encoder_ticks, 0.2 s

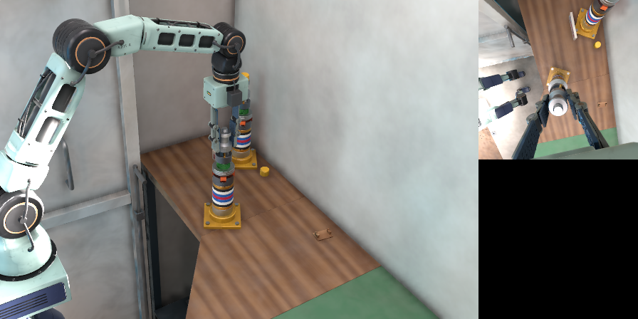R joints -12 29 -8 77 4 74 92, 580 57 261, 0 0 -100, 100 2 0, 39. Torso joints 332. Base. Camera -77 -1026 1092, 45 69 -57, 85 -52 4
1917,2382,1952,2921,2099,2890,3090,39,332,0,0,2048

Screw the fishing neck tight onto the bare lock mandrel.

1879,2386,1890,2922,2134,2894,3373,32,332,0,0,2048
